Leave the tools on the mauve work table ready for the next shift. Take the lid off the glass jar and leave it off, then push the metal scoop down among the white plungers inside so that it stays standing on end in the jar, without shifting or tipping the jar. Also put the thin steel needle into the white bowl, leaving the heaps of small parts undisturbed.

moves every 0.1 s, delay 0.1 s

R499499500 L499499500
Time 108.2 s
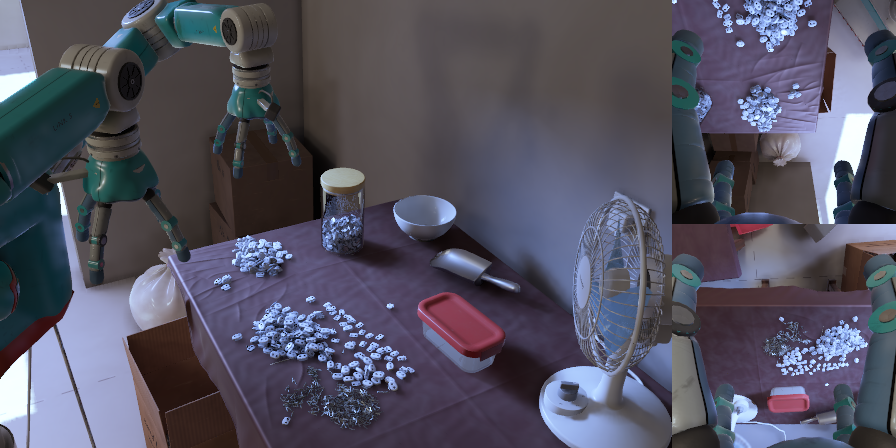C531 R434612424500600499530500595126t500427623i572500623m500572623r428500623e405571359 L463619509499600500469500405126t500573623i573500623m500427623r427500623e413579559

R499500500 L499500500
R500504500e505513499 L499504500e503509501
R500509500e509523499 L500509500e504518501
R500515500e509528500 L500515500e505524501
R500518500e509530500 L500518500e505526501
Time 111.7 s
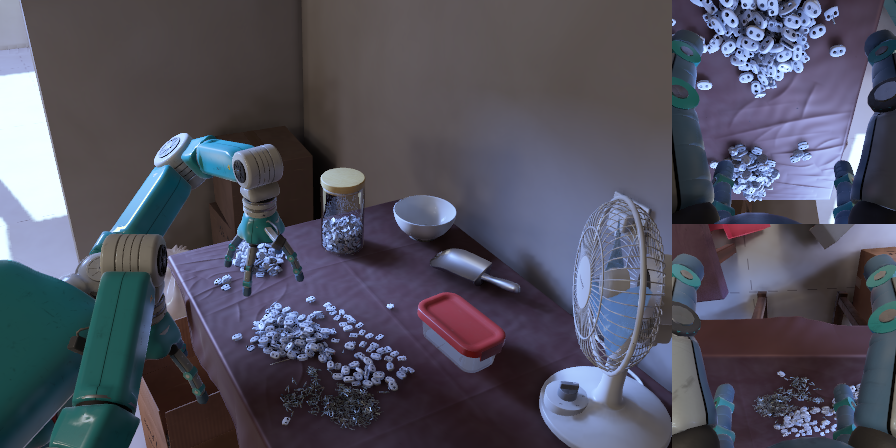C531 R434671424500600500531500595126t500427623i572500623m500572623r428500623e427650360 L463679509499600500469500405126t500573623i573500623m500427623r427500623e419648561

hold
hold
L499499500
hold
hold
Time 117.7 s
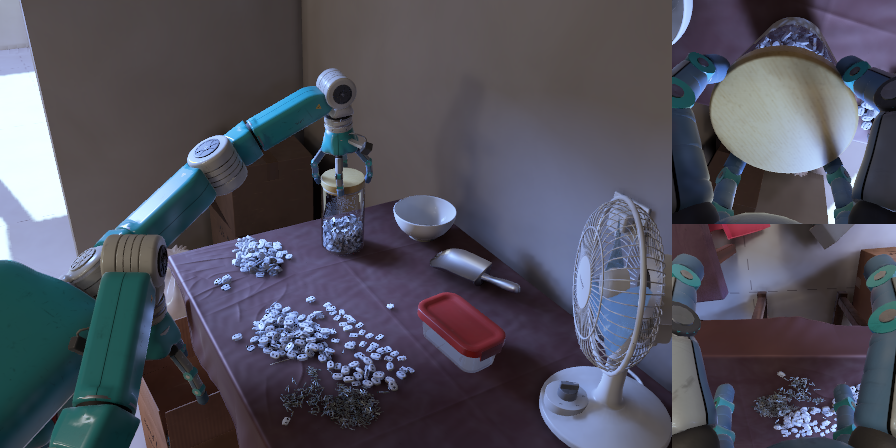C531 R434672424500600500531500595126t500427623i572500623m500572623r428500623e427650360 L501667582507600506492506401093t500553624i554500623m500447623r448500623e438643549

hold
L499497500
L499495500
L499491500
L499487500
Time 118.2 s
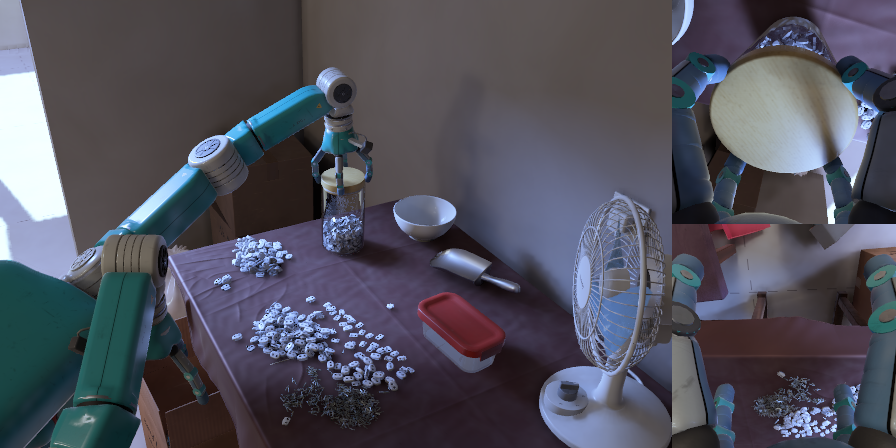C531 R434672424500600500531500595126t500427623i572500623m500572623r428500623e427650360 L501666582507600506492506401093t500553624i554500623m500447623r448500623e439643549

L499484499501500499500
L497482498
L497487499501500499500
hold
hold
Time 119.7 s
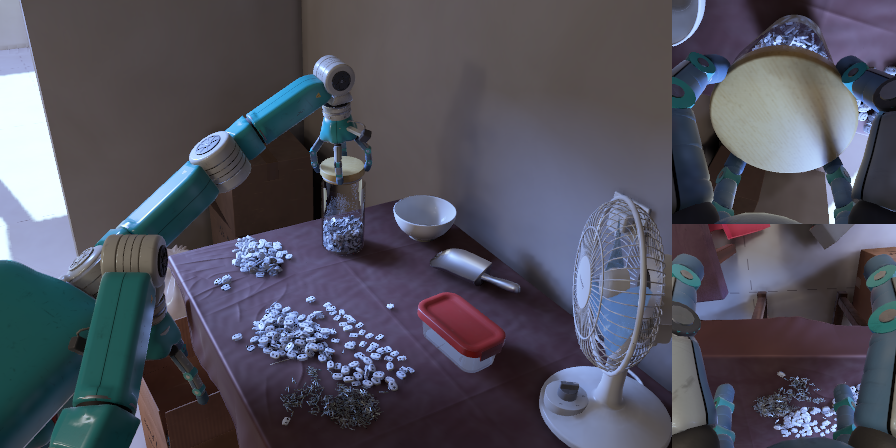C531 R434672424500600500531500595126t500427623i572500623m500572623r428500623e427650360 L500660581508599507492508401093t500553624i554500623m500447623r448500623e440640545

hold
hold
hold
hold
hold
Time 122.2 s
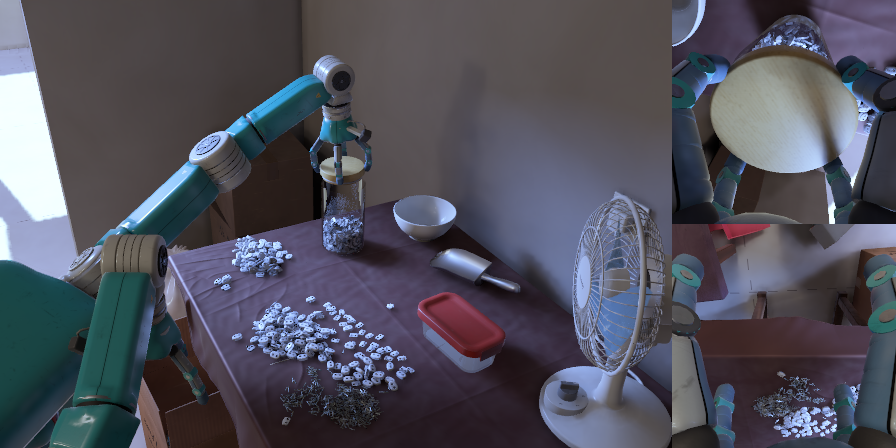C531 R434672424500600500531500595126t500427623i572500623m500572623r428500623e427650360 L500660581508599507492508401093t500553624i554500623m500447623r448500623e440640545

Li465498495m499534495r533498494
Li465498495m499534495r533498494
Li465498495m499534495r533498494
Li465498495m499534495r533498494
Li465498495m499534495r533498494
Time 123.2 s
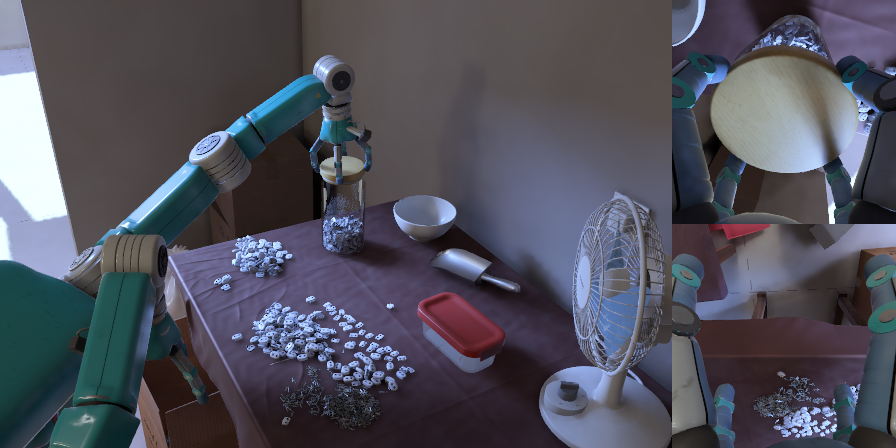C531 R434672424500600500531500595126t500427623i572500623m500572623r428500623e427650360 L500660581508599507492508401093t500553624i554500623m500447623r448500623e440640545

Li465498495m499534495r533498494
Li465498495m499534495r533498494
Li465498495m499534495r533498494
Li465498495m499534495r533498494
Li465498495m499534495r533498494
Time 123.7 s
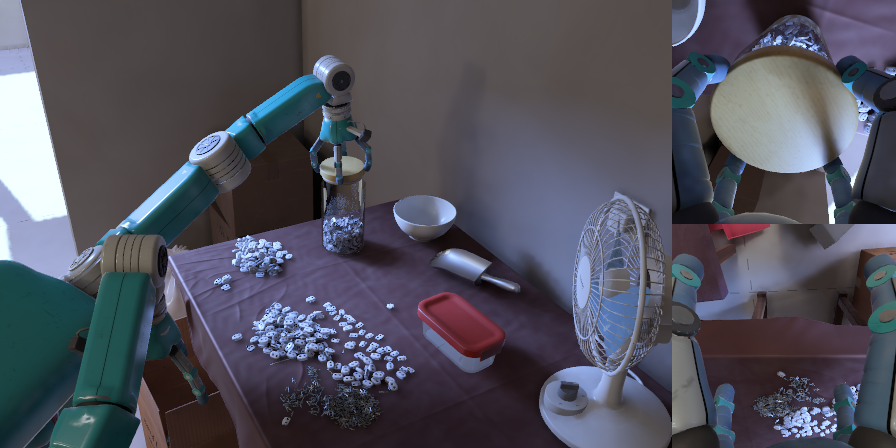C531 R434672424500600500531500595126t500427623i572500623m500572623r428500623e427650360 L500660581508599507492508401093t500553624i554500623m500447623r448500623e440640545

Li465498495m499534495r533498494
L500498498i465498495m499534495r533498494
L503497484500503500500i465497495m499534495r533497494
L507497468500507500500i465497495m499534495r533497494
L510497456500510500500i465497495m499534495r533497494
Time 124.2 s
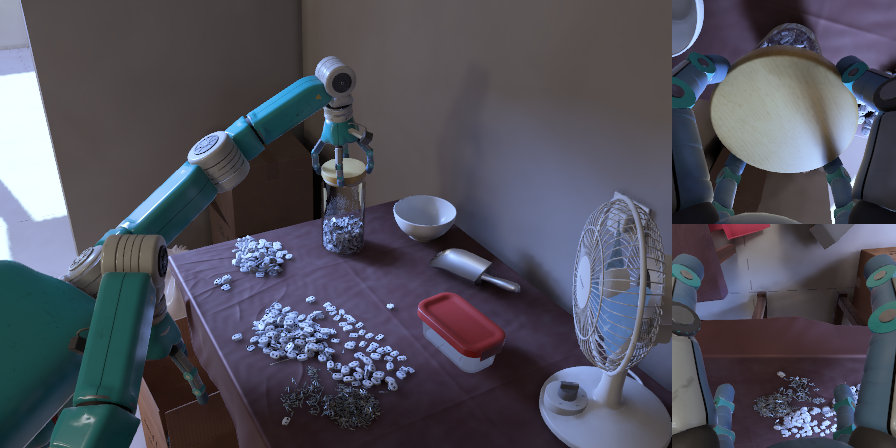C531 R434672424500600500531500595126t500427623i572500623m500572623r428500623e427650360 L502659576508599507488508401093t500553624i554500623m500447623r448500623e439640546

L511498449499511500500i465497495m499534495r533497494e497499502
L512500447499510500500i465497495m499534495r533497494
L512502447499510500500i465497495m499534495r533497494
L512505448500510500500i465497495m499534495r533497494
L512507448500509500500i465497495m499534495r533497494
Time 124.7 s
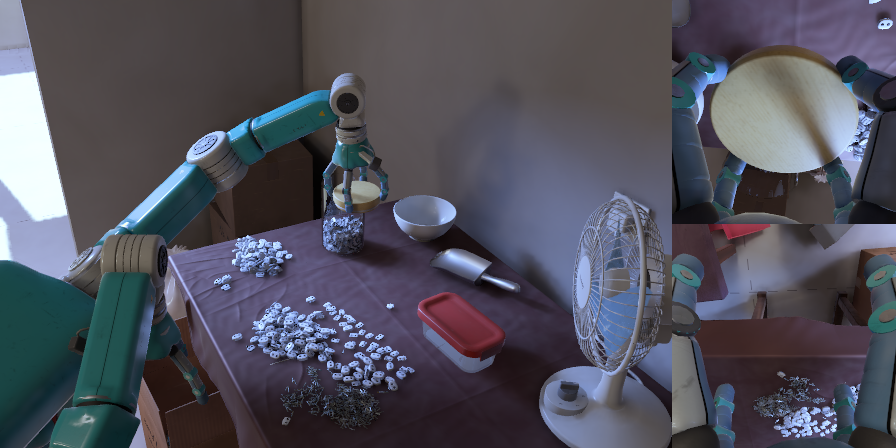C531 R434672424500600500531500595126t500427623i572500623m500572623r428500623e427650360 L508661548509599505469508405093t500553624i554500623m500447623r448500623e439640547

L512507448499509500500i465497495m499534495r533497494
L512508448499509500500i465497495m499534495r533497494
L512508448499509500500i465497495m499534495r533497494
L512508448500509500500i465497495m499534495r533497494e515494480
L512509448500509500500i465497495m499534495r533497494e516494477
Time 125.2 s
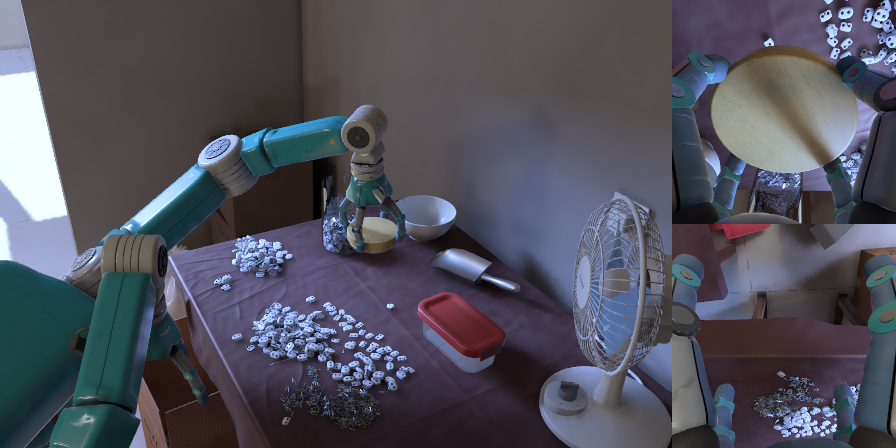C531 R434672424500600500531500595126t500427623i572500623m500572623r428500623e427650360 L515666519509600503453507412093t500553624i554500623m500447623r448500623e446639540

L512508448499509500500i465497495m499534495r533497494e516496475
L512509449499508500500i465497495m499534495r533497494
L512508448500508499500i465497495m498534495r533497494
L512508448500509500500i465497495m498534495r533497494
L512508448500509500500i465497495m498534495r533497494
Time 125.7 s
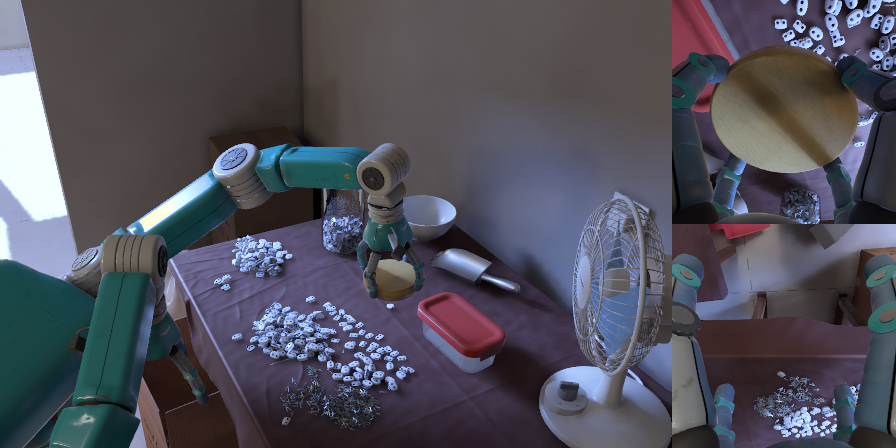C531 R434672424500600500531500595126t500427623i572500623m500572623r428500623e427650360 L523672490509600502439507421093t500553624i554500623m500447623r448500623e455637525

L512508448500509500500i465497495m498534495r533497494
L511508448499509500500i465497495m498534495r533497494
L511511450499509500500i465497495m498534495r533497494
L512515451500509499500i465497495m498534495r533497494
L511522453500509499500i465497495m498534495r533497494
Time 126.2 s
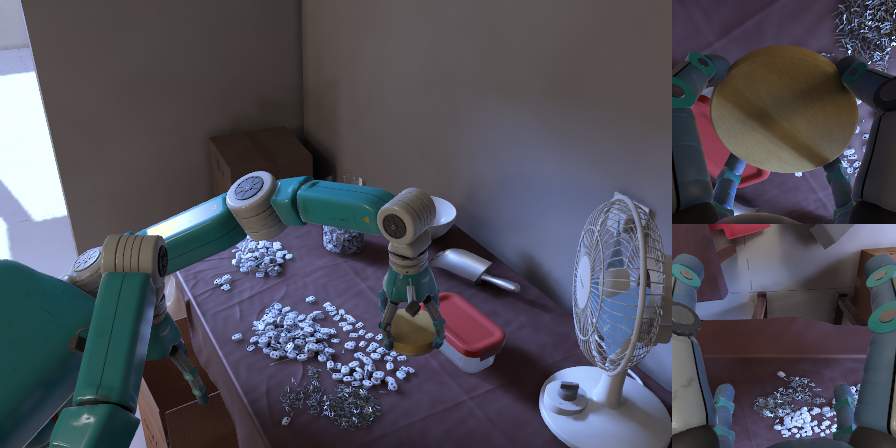C531 R434672424500600500531500595126t500427623i572500623m500572623r428500623e427650360 L530678462509600500427506432093t500553624i554500623m500447623r448500623e464640502

L510528457500508500500i465497495m498534495r533497494
L509533462500508500500i465497495m498534495r533497494
L507535466500508500500i465497495m498534495r533497494
L505532477500506500500i465497495m498534495r533497494
L503526488i465497495m498534495r533497494
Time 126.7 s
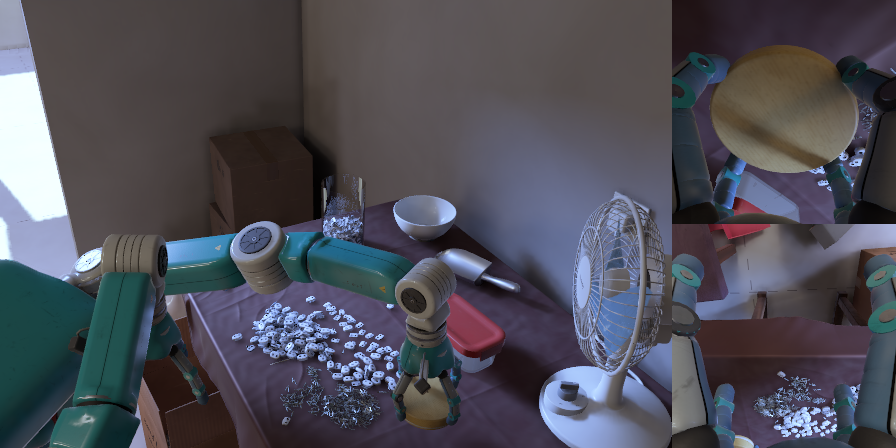C531 R434672424500600500531500595126t500427623i572500623m500572623r428500623e427650360 L535696440508600499417506445093t500553624i554500623m500447623r448500623e468651479

L501521496499501499500i465497495m498534495r533497494
L499518500t500485499i471497497m499527497r527497496
L499510501t500494500i489499500m499511500r510499500
Lt500501500i501500500m500499500r499500500
Lt500502500i502500500m500498500r498500500
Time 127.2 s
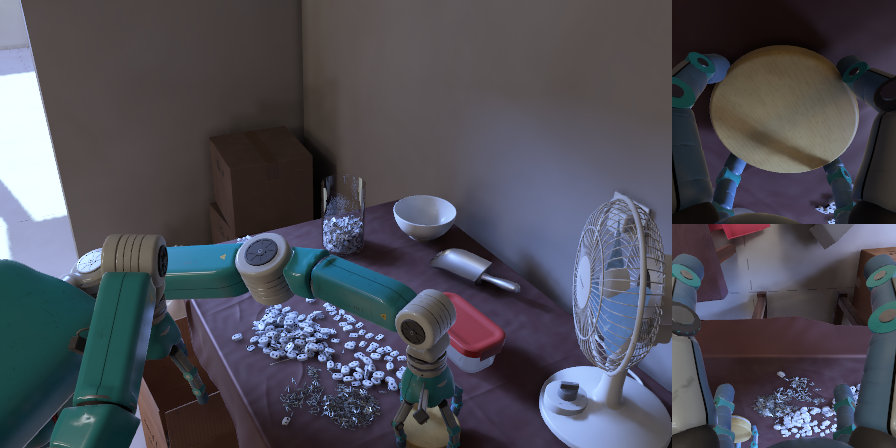C531 R434672424500600500531500595126t500427623i572500623m500572623r428500623e427650360 L535706438509600498416506446094t500554624i555500623m500446623r448500623e470657479

Lt500503500i503500500m500497500r497500500
Lt500504500i503500500m500497500r497500500
Lt500510500i510500500m500490500r489500500
Li508500500
hold
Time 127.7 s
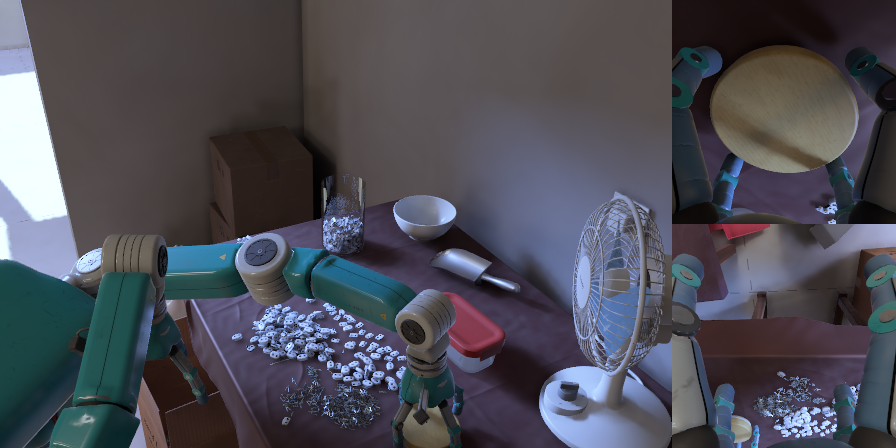C531 R434672424500600500531500595126t500427623i572500623m500572623r428500623e427650360 L535706438509600498416506446111t500563624i563500623m500438623r439500623e470657478

hold
hold
hold
hold
hold
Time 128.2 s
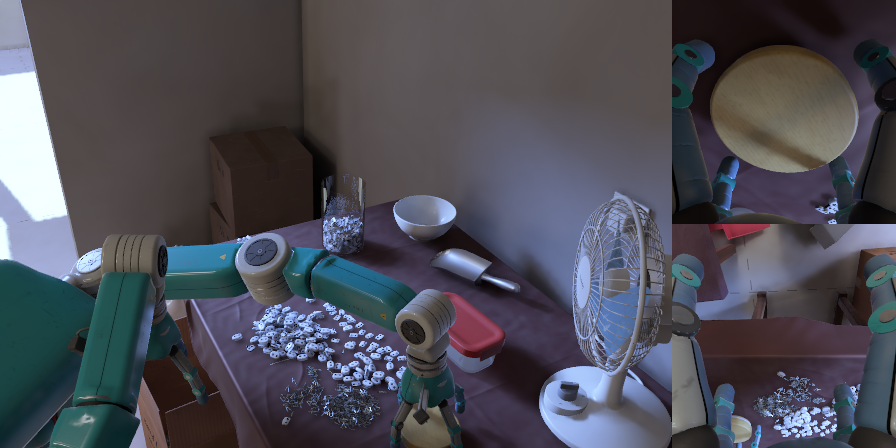C531 R434672424500600500531500595126t500427623i572500623m500572623r428500623e427650360 L535706438509600498416506446118t500566624i565500623m500435623r435500623e470657479

hold
hold
hold
hold
hold
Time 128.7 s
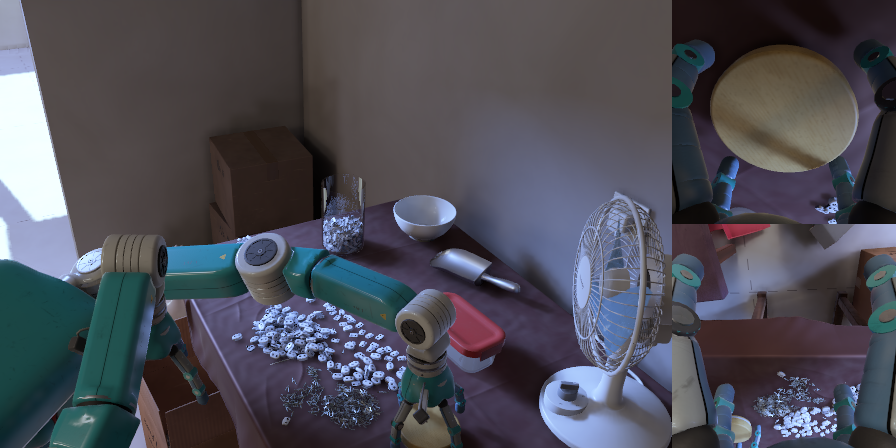C531 R434672424500600500531500595126t500427623i572500623m500572623r428500623e427650360 L535706438509600498416506446118t500566624i565500623m500435623r435500623e470657479

hold
hold
hold
hold
hold
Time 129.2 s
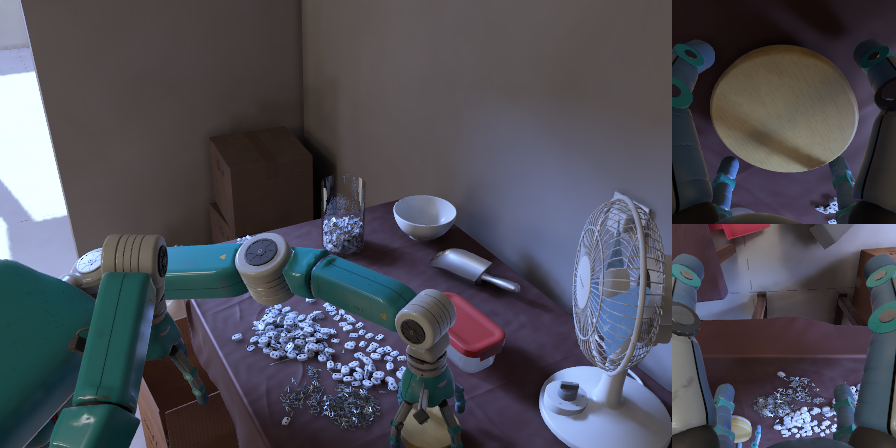C531 R434672424500600500531500595126t500427623i572500623m500572623r428500623e427650360 L535706438509600498416506446118t500566624i565500623m500435623r435500623e470657479

hold
hold
hold
hold
hold
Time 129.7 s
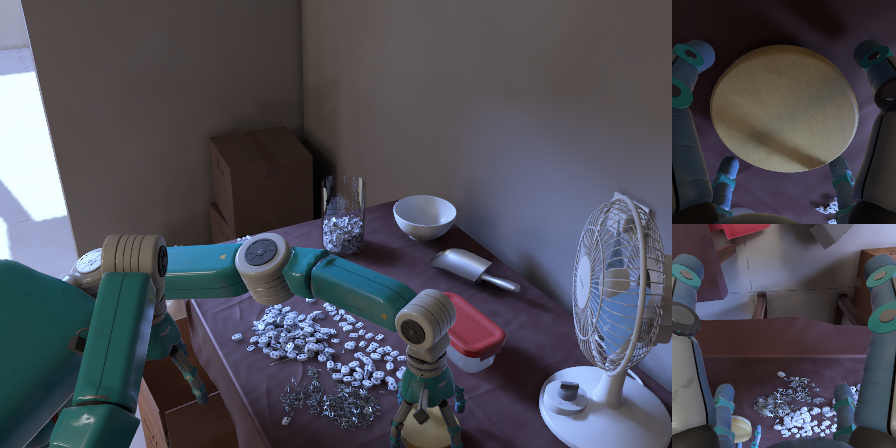C531 R434672424500600500531500595126t500427623i572500623m500572623r428500623e427650360 L535706438509600498416506446118t500566624i565500623m500435623r435500623e470657479

hold
hold
hold
hold
hold
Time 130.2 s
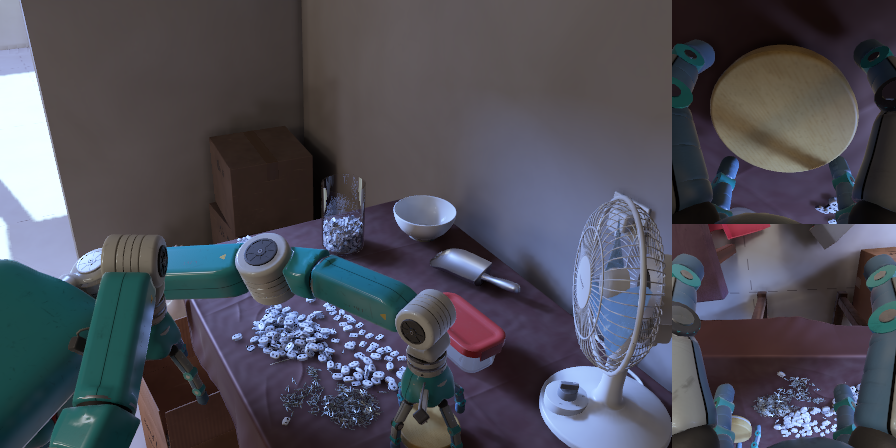C531 R434672424500600500531500595126t500427623i572500623m500572623r428500623e427650360 L535706438509600498416506446118t500566624i565500623m500435623r435500623e470657479

hold
hold
hold
hold
hold
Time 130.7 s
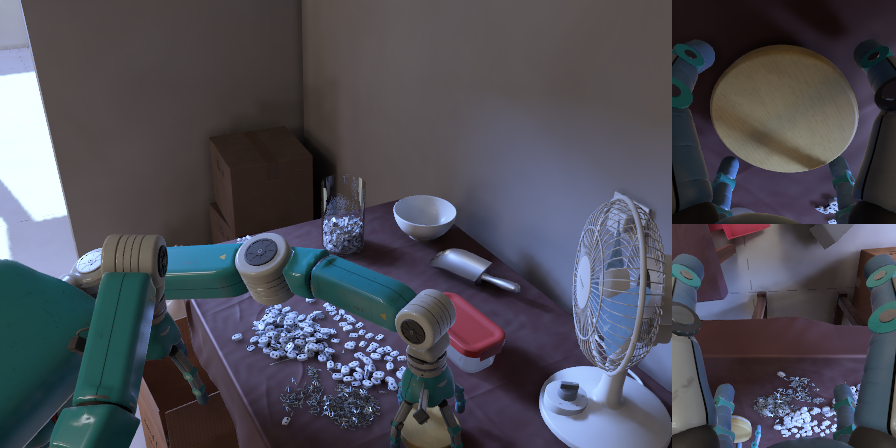C531 R434672424500600500531500595126t500427623i572500623m500572623r428500623e427650360 L535706438509600498416506446118t500566624i565500623m500435623r435500623e470657479

hold
hold
hold
hold
hold
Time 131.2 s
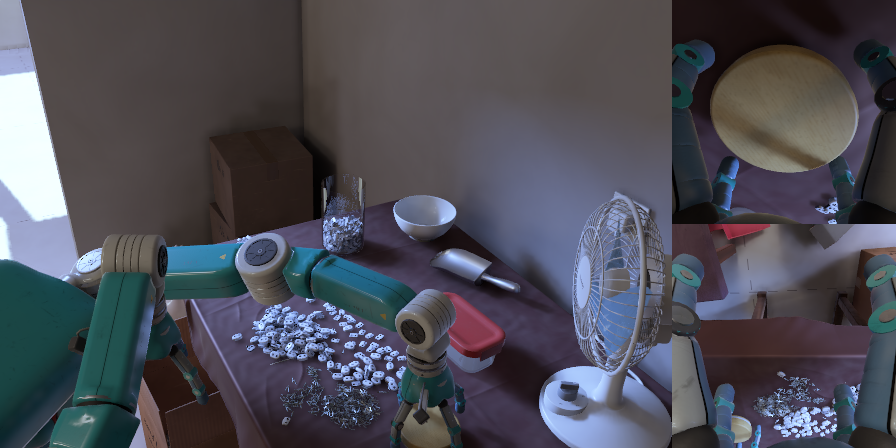C531 R434672424500600500531500595126t500427623i572500623m500572623r428500623e427650360 L535706438509600498416506446118t500566624i565500623m500435623r435500623e470657479

hold
hold
hold
hold
hold
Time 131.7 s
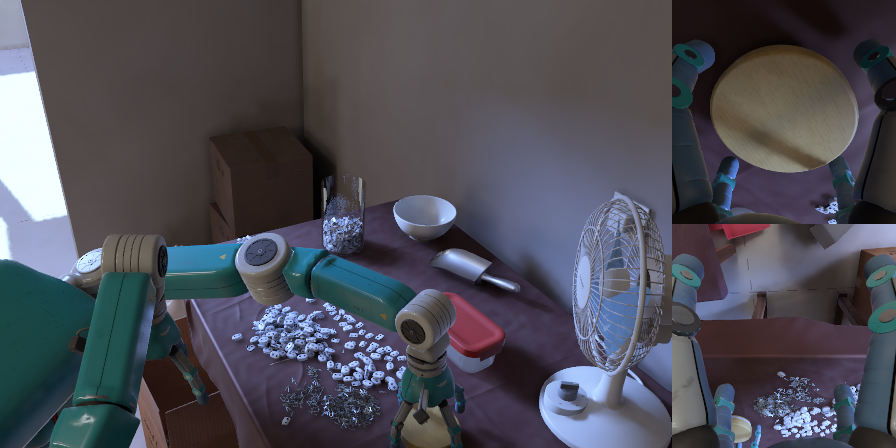C531 R434672424500600500531500595126t500427623i572500623m500572623r428500623e427650360 L535706438509600498416506446118t500566624i565500623m500435623r435500623e470657479

hold
hold
hold
hold
hold
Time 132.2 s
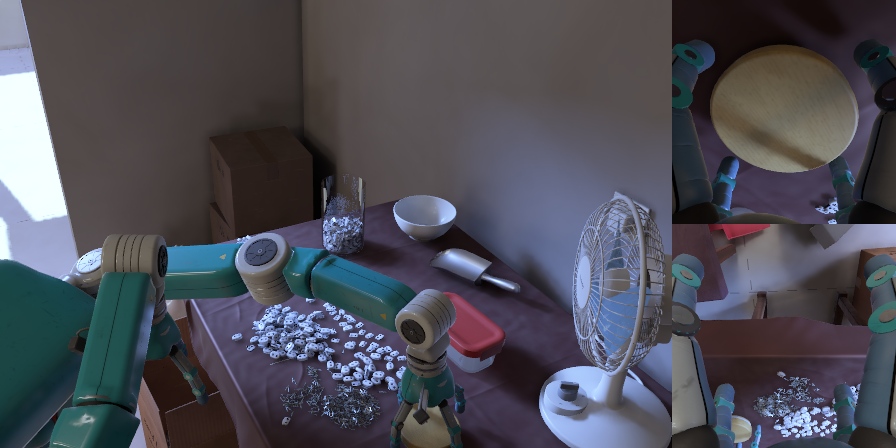C531 R434672424500600500531500595126t500427623i572500623m500572623r428500623e427650360 L535706438509600498416506446118t500566624i565500623m500435623r435500623e470657479

hold
hold
hold
hold
hold
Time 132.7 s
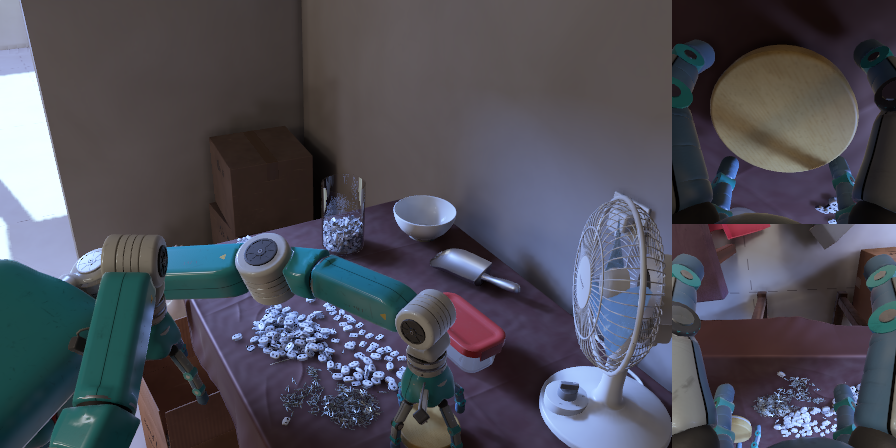C531 R434672424500600500531500595126t500427623i572500623m500572623r428500623e427650360 L535706438509600498416506446118t500566624i565500623m500435623r435500623e470657479

L498481501500498499500
L496463504500495498500t500496500i495500500m500504500r504500500
Re501500500 L496454512499493496500t500488500i488500500m500512500r512500500e494472514
L498454521498491495500i488500500m500512500r512500500
L499456530498489494500t500492499i488500500m500512500r511500500
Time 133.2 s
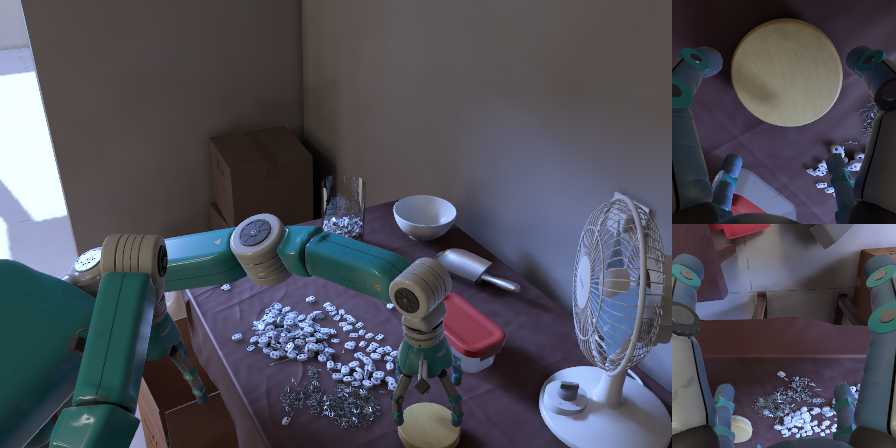C531 R434672424500600500531500595126t500427623i572500623m500572623r428500623e427650360 L535691442513599498421509439103t500558624i558500623m500442623r442500623e468650481

L501462536498488494500t500495499i488500500m500512500r512500500
L504471543498487493500t500496500i488500500m500512500r512500500
L506481548498486493500t500494500i488500500m500512500r512500500
L508489551498487493500t500492500i488500500m500512500r512500500
L509495552498487493500t500491500i488500500m500512500r512500500
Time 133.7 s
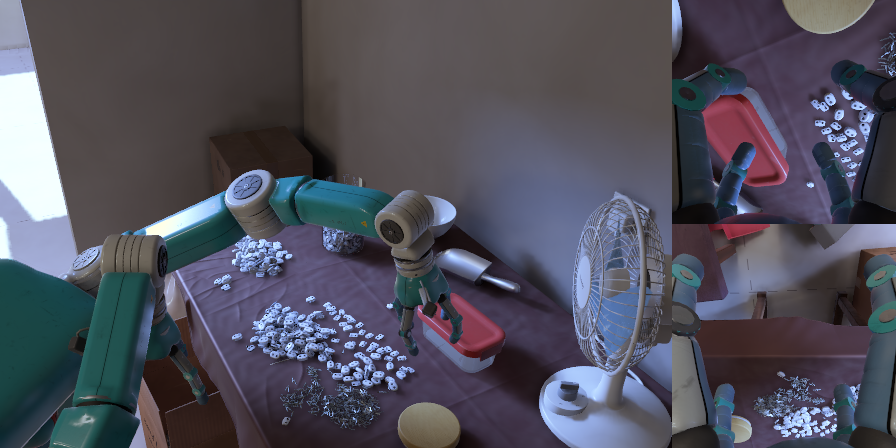C531 R434672424500600500531500595126t500427623i572500623m500572623r428500623e427650360 L537675464526596499440515422076t500548623i540500623m500459623r459500623e464639501

L509497552497487493500t500491500i488500500m500512500r512500500
L509497552498487494500t500488500i488500500m500512500r512500500
L509499553498487494500t500488500i488500500m500512500r513500500e489501528
L509501552498488493500t500488500i488500500m500513500r513500500
L509502551498488493500t500488500i488500500m500512500r512500500
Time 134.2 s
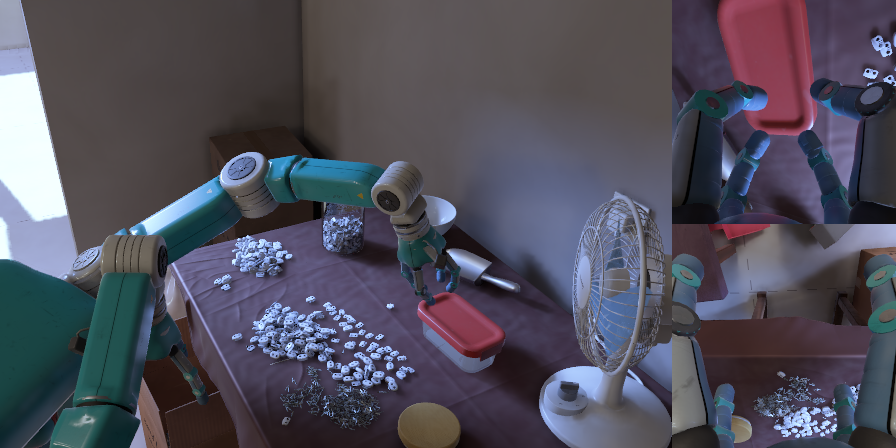C531 R434672424500600500531500595126t500427623i572500623m500572623r428500623e427650360 L543675493538592503463518409041t500531623i523500623m500477624r477500624e459639520

L510504551498488494500t500488500i494500500m500506500r506500500
L510507551498488494500t500488500i495500499m500505499r505500499
L510509551498489494500t500497499i494500498m500507498r507500498
L510511550499490494500t500493496i484500493m500516493r515500493
L510513550499489494500t500498499i499500499m500502499r502500499
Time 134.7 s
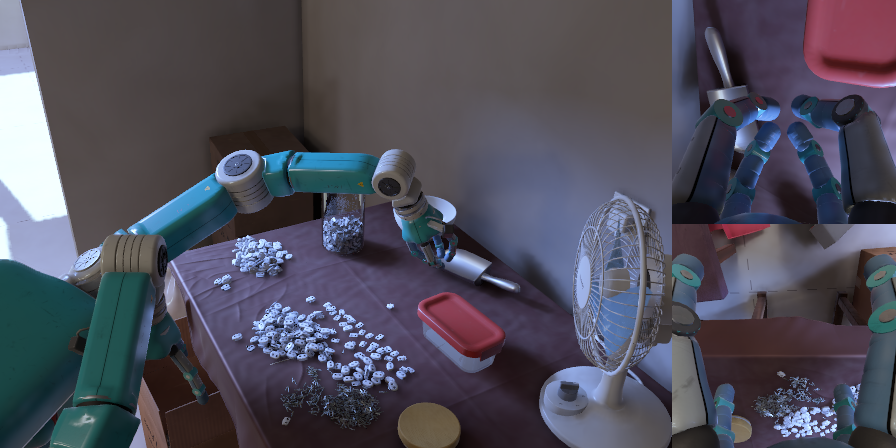C531 R434672424500600500531500595126t500427623i572500623m500572623r428500623e427650360 L549679522547588508486517402015t500517623i512500622m500489623r489500623e454644532

L510514550498489495500t500492497i492500495m500508495r508500495
L510514549498490495500t500487494i485500490m500516489r516500489
L510514549499490494500t500501502i505500502m500495502r495500502
L510514548499490494500t500504502i502500502m500499501r498500501
L508512540499492495500t500503501
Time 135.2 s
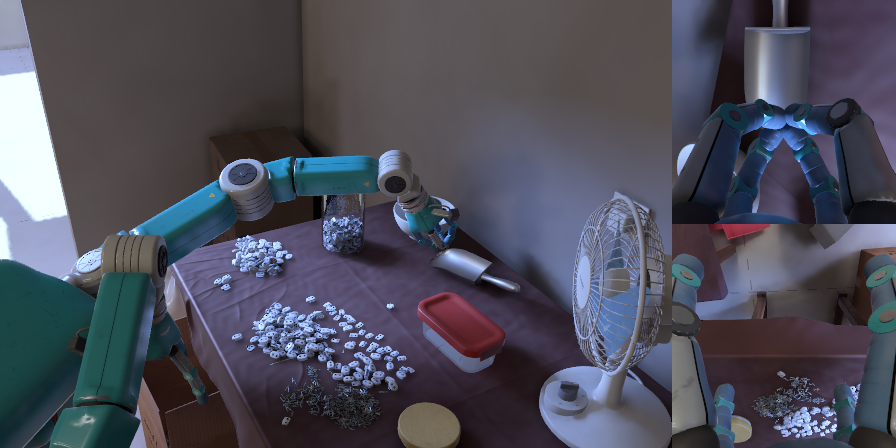C531 R434672424500600500531500595126t500427623i572500623m500572623r428500623e427650360 L555688549554583516507514401006t500511621i508500620m500491621r492500621e454650537

L506508530499494497500t500500501i501500501m500501500r500500501
L503503516500496498500t500495498i494500496m500507496r507500497
Lt500490495i487500492m500514492r513500492
L499498501500500500500t500502502i505500502m500496502r495500502
Lt500504503
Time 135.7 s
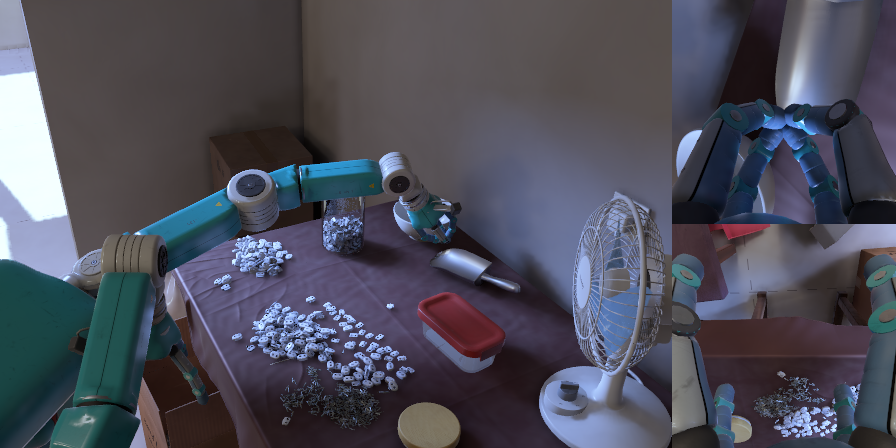C531 R434672424500600500531500595126t500427623i572500623m500572623r428500623e427650360 L557691560556581520516513402003t500509620i506500620m500493621r494500620e457655535

Li506500503
L500501500
L501511501
L502522501
L502524501
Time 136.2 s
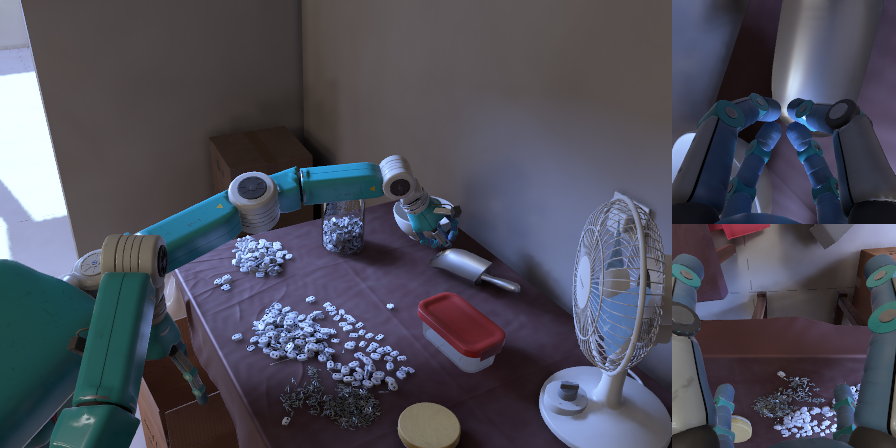C531 R434672424500600500531500595126t500427623i572500623m500572623r428500623e427650360 L558695560555581520516513402011t500513623i512500623m500488623r488500623e457656535

L501519500
L500515500
L500512500e501503501
L500507500
L499501500
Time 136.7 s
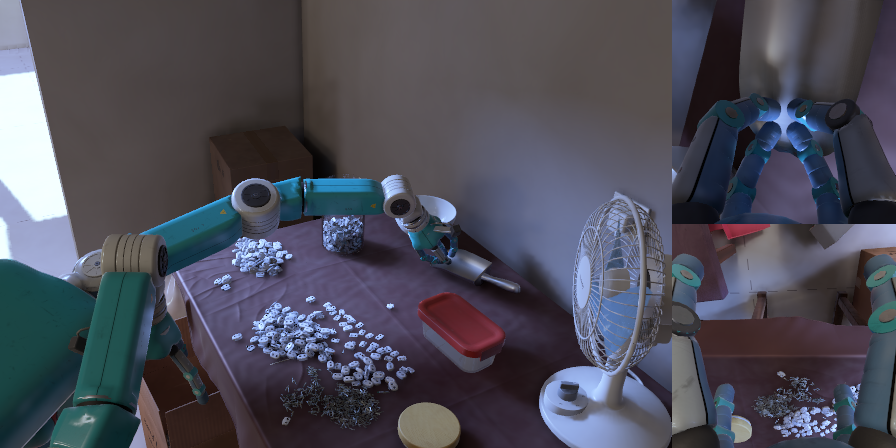C531 R434672424500600500531500595126t500427623i572500623m500572623r428500623e427650360 L559705560556581519516513402011t500513623i513500623m500488623r488500623e458661536

hold
hold
hold
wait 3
L499499500
L499500500
